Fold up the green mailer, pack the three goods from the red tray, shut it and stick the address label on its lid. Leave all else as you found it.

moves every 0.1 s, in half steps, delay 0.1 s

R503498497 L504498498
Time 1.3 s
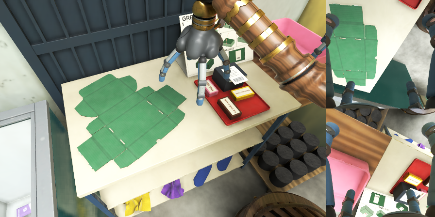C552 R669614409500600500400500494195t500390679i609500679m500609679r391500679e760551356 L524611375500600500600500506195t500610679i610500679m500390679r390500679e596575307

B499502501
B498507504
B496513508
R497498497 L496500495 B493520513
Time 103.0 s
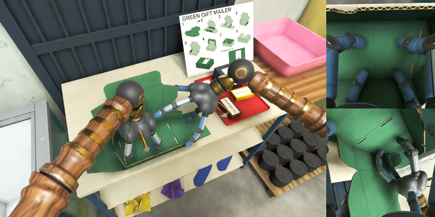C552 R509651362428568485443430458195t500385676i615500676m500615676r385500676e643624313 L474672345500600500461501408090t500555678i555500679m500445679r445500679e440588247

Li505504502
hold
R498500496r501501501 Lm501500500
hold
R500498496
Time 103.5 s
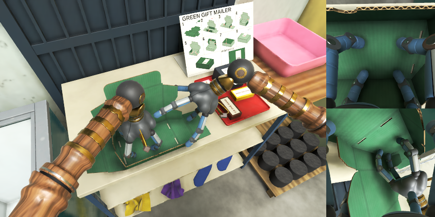C552 R509652362428568485443430458195t500385676i615500676m500615676r385500676e643624313 L474672345500600500461500408090t500555678i555500679m500445679r445500679e440588247

hold
hold
R499506494506500495500t500502501i498500501m500498501r502500501
R499510489512502492500t500507503i493500503m500493503 Lr503496500
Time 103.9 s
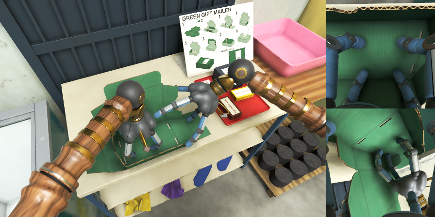C552 R509652361428568485442430458195t500385676i615500676m500615676r385500676e643624312 L474672345500600500461500408090t500555678i555500679m500445679r445500679e440588247

R500508491508502494500t500512503i488500503m500488503
R499506494505502496500i489500502m500489502
R498508496502500499500t500507500i503500499m500489500
R498508496499498503500t500502500m500488500
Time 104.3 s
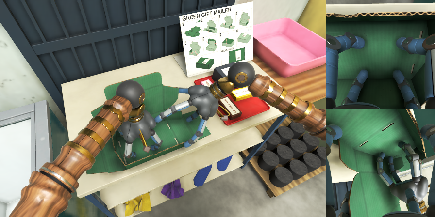C552 R510653360430571490439435455188t500397679i605501678m500605679r386500677e644624311 L474672345500600500462500408090t500555678i555500679m500445679r445500679e440588247

R498506496497498503500t500502500m500488500r501500500 Lm499500500
R501504497498498505500t500507500m500495500
R501504497497498508500t500508500i502499499m500496500e503504497 Lr502497501
R501504497497498508500t500507500
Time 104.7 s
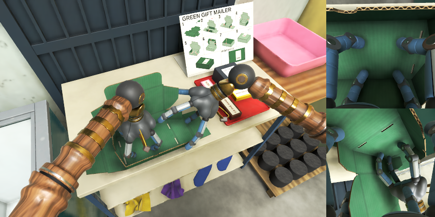C552 R509654360428568488443431456171t500402679i613501677m500593679r387500677e644626309 L474672345500600500461501408090t500555678i555500679m500445679r446499679e440588247

R502502499498498510500t500505500r499500500 Lr502498501
R502502499498498510500t500498501i495500502m500495501r504500502
R499502498498498505500i491500503m500491501r508500503
Rt500497501i491500504m500491501r510500504
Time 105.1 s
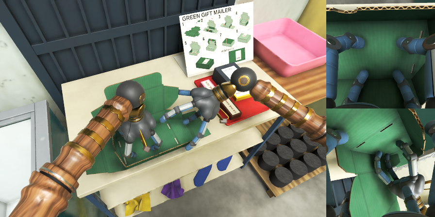C552 R510655360423563486448427456162t500408680i612500677m500589679r387500677e645628307 L474672345500600500461500408090t500555678i555500679m500445679r446499679e440588247

R498508496t500499500i492500503m500492500r509500503
R498514496t500501500i493500503m500494500r508500503
R497518497t500501500i492500503m500494500r508500503
R496518495t500501500i491500503m500493500r508500502
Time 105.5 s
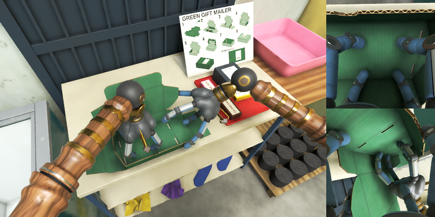C552 R510655360424563486448427456150t500411680i605500680m500580679r396500680e645628307 L474672345500600500461500408090t500555678i555500679m500445679r446499679e440588247

R493516494t500501500i490500502m500492500r509500502 Lr501499501
Rt500501500i489500502m500491500r510500501
R492510493t500502500i488499501m500491499r510500501
Rt500503500i487499501m500490499r511500500
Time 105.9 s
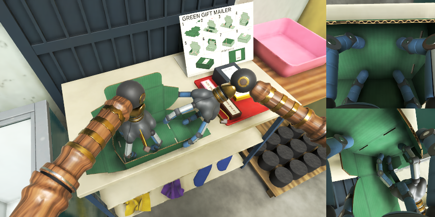C552 R511657361424564486447428455132t500419680i596501682m500571680r407500683e645628307 L474672345500600500461500408090t500555678i555500679m500445679r445500679e440588247

Rt500505499i484499500m500490498r512500499
Rt500506499i482500500m500489498r513500499
Rt500508499i481500499m500489498r514500499
Rt500487499i499500497m500528501r495500497 L501508493t500497500i498501501m500504500r505500500
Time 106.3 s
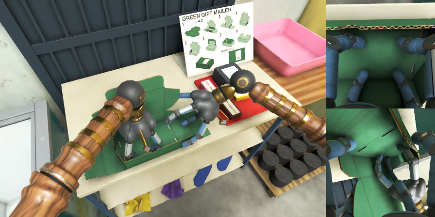C552 R510658360424563485448427456113t500426679i589500681m500559677r417500682e644629306 L474672345500600501461501408090t500555678i555500679m500445679r445500679e440588247

Rt500482500i503500497m500534502r490500497 L501472493500500500500t500491500i491500500m500509500r510500500e493482503
Ri504500497r488500496 L500442496t500489500i488500500m500512500r514501499
Rt500483499i503501498 L498452496500500500500t500489500i486499499m500512500r513501499
R501498497t500482498r495500498 L501506497500500500500t500489501i487499500m500512500r513500500
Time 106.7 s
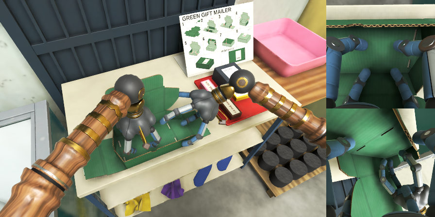C552 R509657360424563485448427456147t500422680i591500678m500589679r408500678e644628306 L474664344500600501462501408072t500546678i546500679m500454679r455500679e438585246

Rt500480497i500501500r498500499 Lt500489500i488500500m500512500r512500500
Rt500481497i499500501 Lt500489500i488500500m500512500r512500500
Rt500480498r501500501 Lt500491500r504500500
Rt500480497i498500501r502500501 Lt500497499i495500498m500505498r505500498
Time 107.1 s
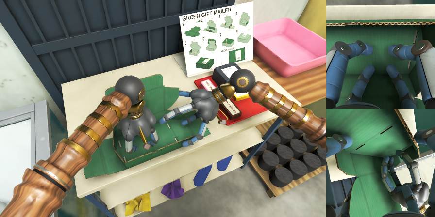C552 R509657360423562485449426456155t500416679i593500677m500591679r405500677e644628306 L474667344500600501462501408045t500532679i532500679m500468679r469500679e438585246

Rt500479497i497500501r503500502 Lt500494497i491500496m500509496r509500496
Rt500479497r504501502 L499478498t500498500i498500500m500502500r501500500
Rt500478497i497500502 L498432496500498500500t500498501i498500501m500502501r502500501
Rt500477497i496500502r503501501 L487408491499496498500t500499502e477462498
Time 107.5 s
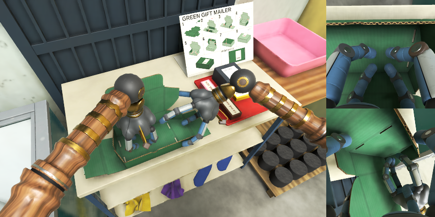C552 R509656360423562485449426456156t500414679i593500678m500591679r408500679e644628306 L474663344500600501462501407034t500527678i526500677m500474677r474500677e438585246

Rt500476496r503500501 L466420483501498493500t500493497i490500496m500510496r510500496e466466478
Ri496501501 L444440473503500488500t500482490i474500485m500526485r526500485e457482456
Rt500475495i496501500 L431456466504500485500t500498499i497500499m500503499r503500499e457496441
Rt500474495r501501500 L424466465506500484500t500496498i494500497m500506497r506500497e459502435
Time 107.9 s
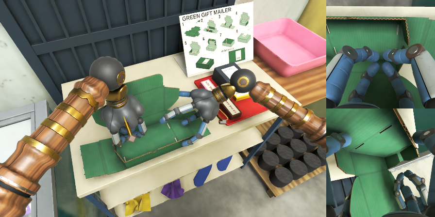C552 R509656360423562485449426456157t500414680i591500679m500591679r410500680e644628306 L465646340506600503463505407009t500516673i512500671m500488671r488500671e430578240

Rt500473494 L421478464506500484500t500511506i515499508m500486508r486499508e465506435
L419490463506500484500t500507504e471510436
Rt500472493r500501499 L419500463506500484500
Rt500472493 L419504463505500487500r495500502
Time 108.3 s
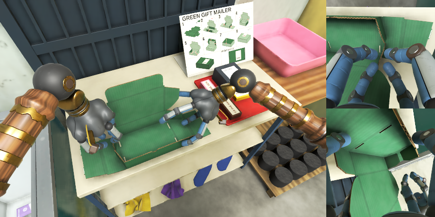C552 R509656359423562485449426456158t500413679i590500679m500591679r411500679e644628306 L450642333516598508464513408025t500524677i521500677m500479677r479500677e421579225

Rt500471493 L417506464505500487500
Rt500471493r499501500 L421508464505500487500e488510455
Rt500471493i498502500 L425508466505498487500e490508460
Rt500470493 L434512471506498489500e495510471
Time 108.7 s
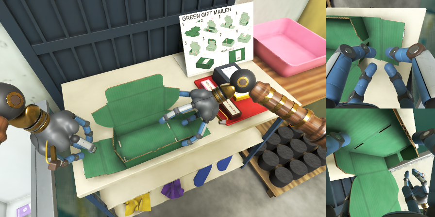C552 R509656359423562485449426456159t500412679i590500679m500591679r410500679e644628306 L432644325527595512466521408032t500526679i526500679m500475679r474500679e418583213

Rr500502500 L450520477505500491500e500512480
Rt500469493 L461524483503500492500e502510490
L466526485504500494500
Rt500469492i498500500r500501500 L475520489503500497500
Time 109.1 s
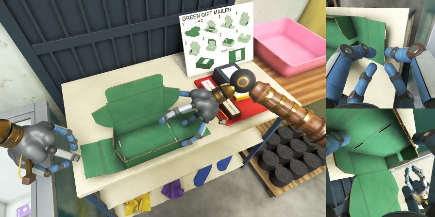C552 R509656359423562485449426456160t500411679i590501679m500591679r409500679e644628306 L419648319536592516469528409032t500526679i526500679m500475679r474500679e417586207

L491508495
L502500499
hold
Rt500468491i499499500
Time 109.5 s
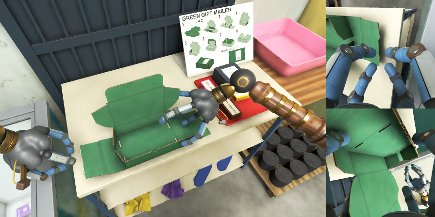C552 R509656359423562485449426456160t500411679i590501679m500591679r409500679e644628306 L416650318537591517469529409032t500526679i526500679m500475679r474500679e417587206

L505500502499500503500t500505500i505500500m500494500r495500500
L511500506496500506500t500510500i511500500m500489500r489500500
L519502507495498509500t500515500i516500500m500484500r484500500
Rt500468491 L519502509496498511500t500517500i518500500m500482500r482500500
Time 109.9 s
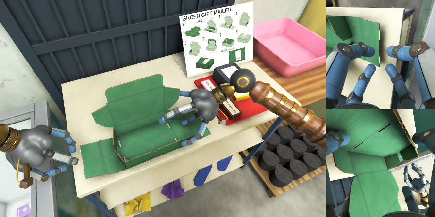C552 R509655359423562485449426456161t500410679i590500679m500591679r409500679e644628306 L418651319534593515469527409045t500533679i531500678m500468679r468500679e417587206

Rr500500501 L519502509494500511500t500518500i519500500m500481500r481500500
L519502509494500511500t500518500i519500500m500480500r481500500
L519502509494500511500t500516500i517500500m500483500r483500500
L519504509496500511500t500510500
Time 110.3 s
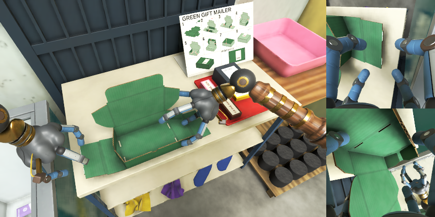C552 R509655359423562485449426456161t500410679i590500679m500591679r408500679e644628306 L421652320526596512467521408089t500555679i553500679m500446679r446500679e418586208

Ri499500501r502501500 L521504508496500511500
L521504508494498511500r498500500
L519504509494498511500
Rt500469491 L522506510494500511500e503488521
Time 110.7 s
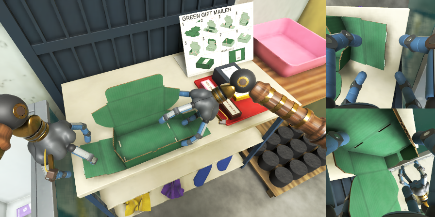C552 R509655359423562485449426456161t500410679i591500679m500591679r409500679e644628306 L424653322519598509467515407104t500562679i562500679m500438679r438500679e418585212

L522508510496500511500
L522506510496500511500
L522508510496500511500
Rt500470492i499499500 L522510510495500509500
